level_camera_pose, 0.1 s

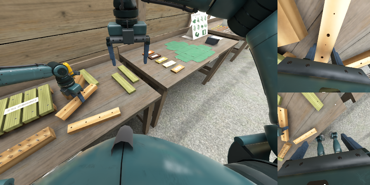R -35 182 334, 0 100 0, 99 0 12, 110. L -365 445 356, 0 100 -1, 93 0 -37, 44. Base. Camera 498, 0 73 68, 100 0 0
R491545334500600500599500512110 L409611339500600499593500463044 B500500500

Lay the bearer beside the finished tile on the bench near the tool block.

L410616341500600500593500463029
